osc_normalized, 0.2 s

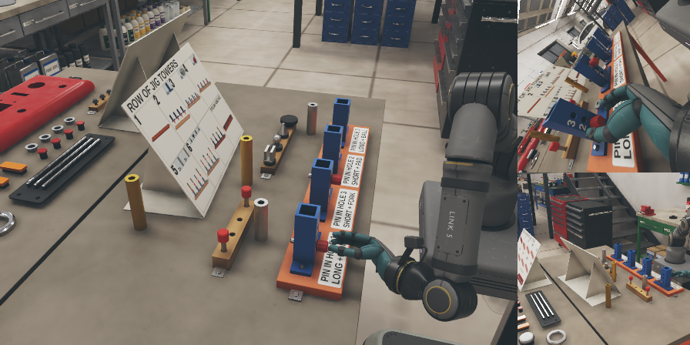R 347 267 953, 100 -2 0, -2 -94 -34, 45, tips 13 11 104, 18 68 105, 4 68 105. Base. Camera 307 921 1521, 23 -81 -54, -96 -27 0

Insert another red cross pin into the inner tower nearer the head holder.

[-0.008, 0.003, 0.242, 0.000, 0.000, 0.000, -0.17, 0.000, 0.000, 0.000, 0.000, 0.000, 0.000, -0.007, 0.002, 0.000, 0.000, 0.000, 0.000]
